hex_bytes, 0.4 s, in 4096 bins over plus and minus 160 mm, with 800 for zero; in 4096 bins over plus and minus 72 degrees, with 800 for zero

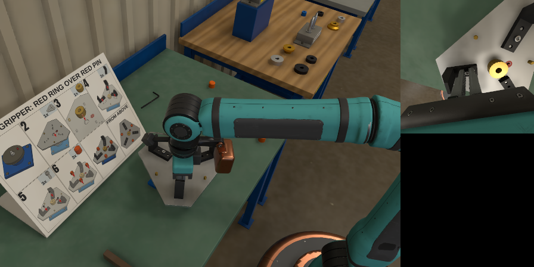R 11 738 545, 0 100 0, -5 0 100, 9. Base. Camera 832, 6 72 69, 100 -8 0

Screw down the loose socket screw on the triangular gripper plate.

8028037AC8007FC801C80800800800
